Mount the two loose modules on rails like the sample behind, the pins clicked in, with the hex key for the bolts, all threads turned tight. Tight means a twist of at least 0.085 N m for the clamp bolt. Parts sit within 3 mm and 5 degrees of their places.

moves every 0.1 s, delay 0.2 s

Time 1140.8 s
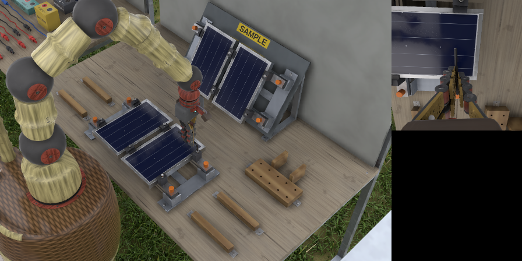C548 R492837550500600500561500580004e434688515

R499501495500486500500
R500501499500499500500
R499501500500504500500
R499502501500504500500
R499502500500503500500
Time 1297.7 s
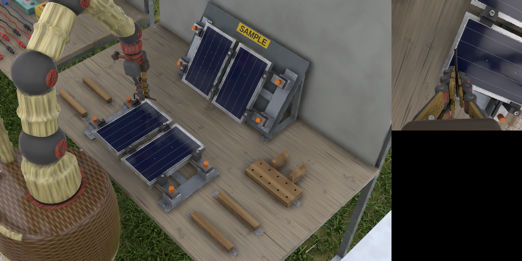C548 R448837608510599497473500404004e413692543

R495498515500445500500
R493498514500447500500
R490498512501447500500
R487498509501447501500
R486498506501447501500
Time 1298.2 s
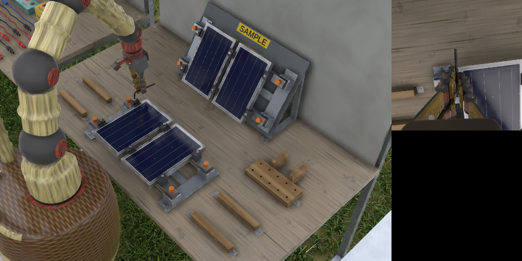C548 R446837617508599507569499427004e413692545

R485498504501447500500
R484498501500447500500
R483498497500447500500
R484498494501446501500
R485498490500444501500
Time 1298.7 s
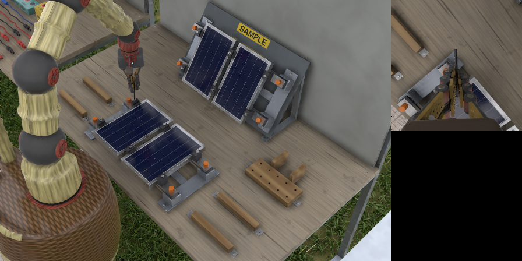C548 R439837620499599511600500508004e412692545

R486498487500442500500
R488498484500442500500
R492499482500442501500
R497499481500442501500
R500500481500445501500
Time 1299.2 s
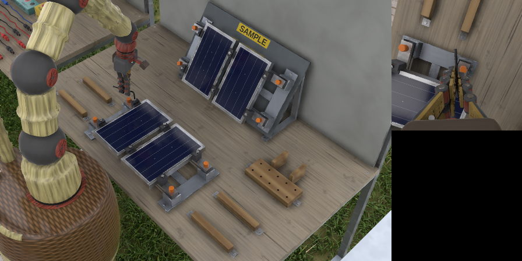C548 R430837614490599504532500595004e411692544

R502500485500457500500
R502501490500473500500
hold
R500501499500500500500
R499501501501504500500
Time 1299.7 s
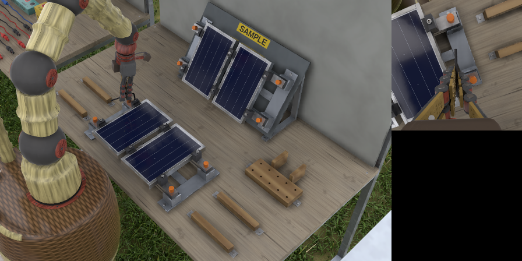C548 R431838607490599495458500591004e412693544

R499502500501504500500
hold
R500499499500501500500
hold
hold
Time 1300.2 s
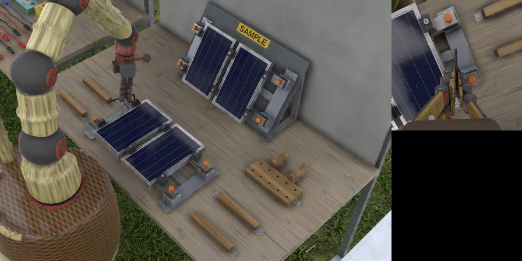C548 R430839607490599496462500592004e412693544

R499498503500515500500
R498498508500531500500
R500498513500544500500
R502498515500553499500
R506498516500557499500
R510498514501558499500
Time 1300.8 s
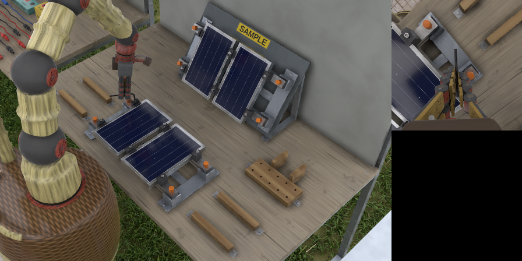C548 R430839611488599500502501600004e412693545

R513498511501557499500
R515498508501556499500
R517498505500555499500
R518498501500553499500
R517498497500553499500
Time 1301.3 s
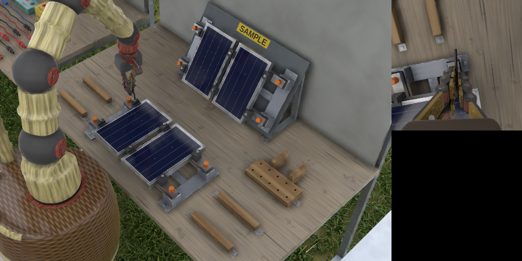C548 R435839619494599510589501547004e413693546

R517498494499553499500
R515498491499553499500
R513498488499552499500
R511498486499552499500
R509498483499553500500
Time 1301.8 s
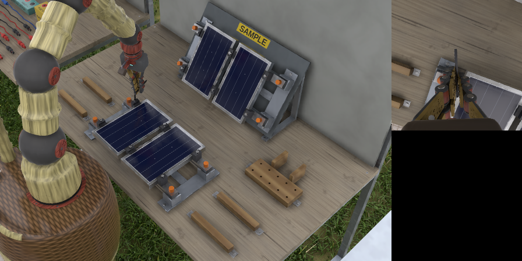C548 R444839618505599510587501450004e414693546

R506498482499554500500
R502498480499555500500
R498498480499557500500
R494498480499558500500
R491498482499558500500
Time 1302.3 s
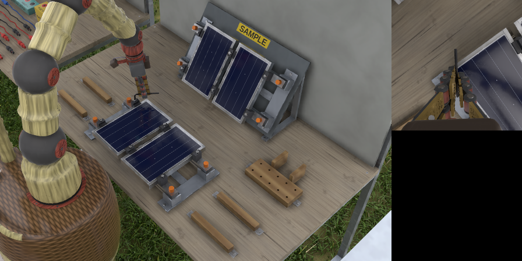C548 R448839612511599502515501401004e413693544

R487498484499558500500
R485498487499558501500
R483498491499558501500
R482498495499556501500
R485499498500545500500
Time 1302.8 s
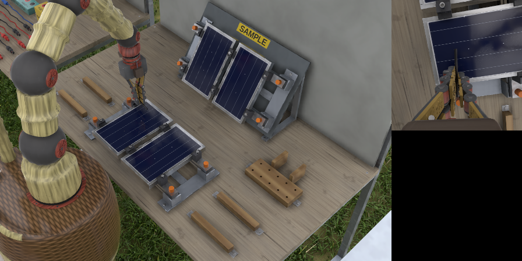C548 R443839602506599491413501450004e412693543

R490498500500530500500
R496497499500511501500
R502496498500494501500
R507494498500478501500
R511494498501465500500
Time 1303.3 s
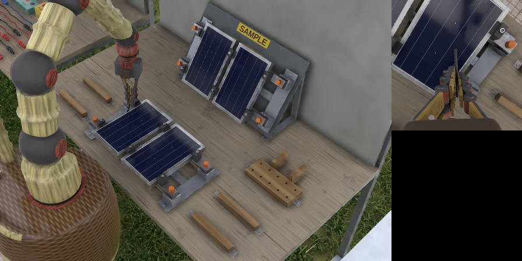C548 R437839602499599489401501517004e412693544

R515495501501453500500
R517496504501445500500
R516497508500442500500
R513499511500442500500
R510498514501442500500
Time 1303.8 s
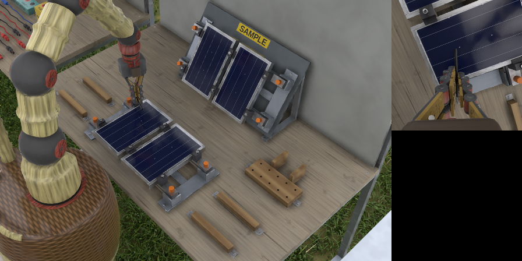C548 R443837602505599491414500449004e413692543

R507498515501442500500
R503498515501443500500
R499499516501444500500
R496498515501446500500
R493498514501447500500
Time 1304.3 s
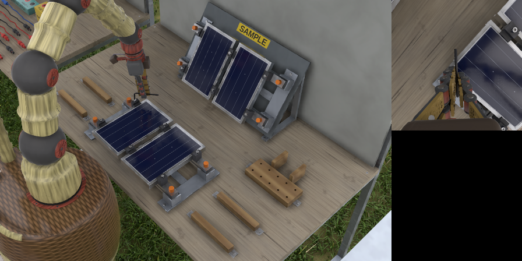C548 R448837610511599499495500400004e413692544

R490498512501447500500
R488498510500447500500
R486498507500447501500
R484498504500447501500
R483498500501447501500
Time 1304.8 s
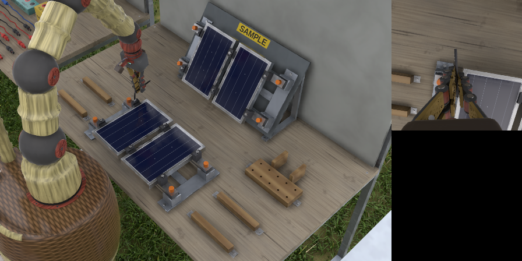C548 R444837618506599510587500451004e413692545

R483498497501447501500
R484498493501446500500
R485498490500444500500
R486498488500442500500
R489498485500442501500
